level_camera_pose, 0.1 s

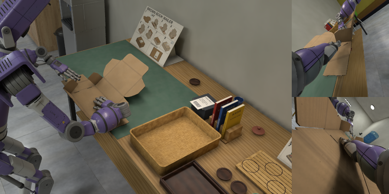R -179 1134 1321, -11 92 39, -67 -35 65, 29, tips 55 104 74, 27 144 97, 4 153 101, -17 145 97. L -449 1079 1560, 28 96 3, -86 24 46, 28, tips 55 -104 74, 27 -143 97, 5 -150 106, -17 -142 101. Base. Camera 1894, 2 60 80, 100 -4 0
R455784580489592539433465565029t500500500i500500500m500500500r500500500 L388770640528596503414524546028t500500500i500500500m500500500r500500500 B500500500

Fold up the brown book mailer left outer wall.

R455784580490592539433465565031t500499502 L381776634540592503414537535028m500497497r499497496
